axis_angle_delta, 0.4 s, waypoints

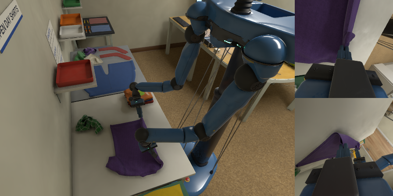R 403 -201 58, 1 77 -64, -88 31 37, 3. L 424 100 70, -30 -6 -95, -95 1 30, 4. Base. Camera 650 606 1023, -25 -69 -68, -95 32 3

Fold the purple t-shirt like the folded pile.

right position: 1.4 0.0 -0.7; rotation: -0.04 0.81 -0.59 16.6; gripper: 0.0
left position: 1.7 0.0 -1.2; rotation: 0.05 1.00 -0.02 2.2; gripper: 0.3
base: 0.0 0.0 0.0
